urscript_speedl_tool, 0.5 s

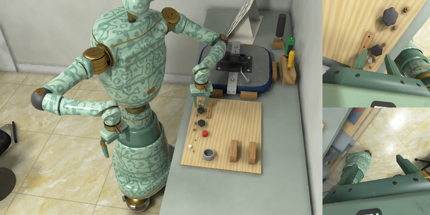R -260 1165 1084, 0 100 1, -69 0 -72, 110. L 134 1290 1480, 1 100 -1, -100 1 -5, 51. Base. Camera 1367, -4 66 75, 100 6 0

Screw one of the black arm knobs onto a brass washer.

speedl(in_tool([0.000, 0.000, 0.000, 0.00, 0.00, 0.00]), a=5) # right
rq_move(0) # right
speedl(in_tool([-0.003, 0.005, 0.083, -0.01, 0.00, 0.00]), a=5) # left
rq_move(138) # left
set_base([0.000, 0.000, 0.000])
